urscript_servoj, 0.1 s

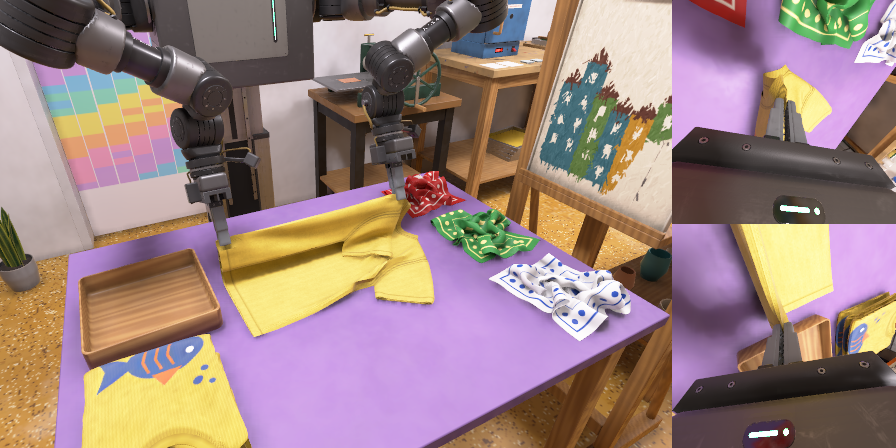R joints 94 16 -125 127 -69 -40 -70, 454 -167 900, 42 0 -91, 91 -1 42, 3. L joints 94 30 -126 130 -63 -43 95, 456 228 900, 42 0 -91, 91 0 42, 4. Torso joints 789. Base. Camera 1140 -280 1335, -76 39 -52, 46 89 0
servoj([1.6408, 0.2862, -2.1741, 2.2211, -1.1974, -0.6921, -1.2175]) # right
rq_move(248) # right
servoj([1.6431, 0.5178, -2.1941, 2.2640, -1.0964, -0.7447, 1.6580]) # left
rq_move(246) # left
set_torso([0.789])
set_base([0.000, 0.000, 0.0000])

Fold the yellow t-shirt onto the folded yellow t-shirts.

servoj([1.5850, 0.2416, -2.2230, 2.2430, -1.2177, -0.7744, -1.1297]) # right
rq_move(255) # right
servoj([1.5646, 0.5034, -2.2040, 2.2861, -1.1267, -0.8382, 1.7104]) # left
rq_move(241) # left
set_base([0.000, 0.000, 0.0001])
